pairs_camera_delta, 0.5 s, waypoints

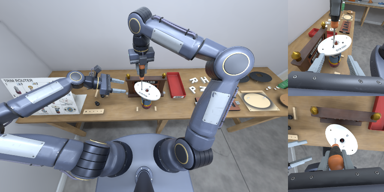R -12 -132 516, 0 55 84, 98 -17 11, 29. L -125 -55 563, 86 9 51, 23 81 -53, 60. Base. Head -3 56. Camera 728, 0 -55 -83

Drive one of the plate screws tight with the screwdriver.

R: position x=-2 y=+4 z=+2 rotation rx=-0.3 ry=+32.5 rz=+50.2 grip=-29 | L: position x=+0 y=+0 z=+0 | base forward=+0 left=+0 turn_left=+0.0
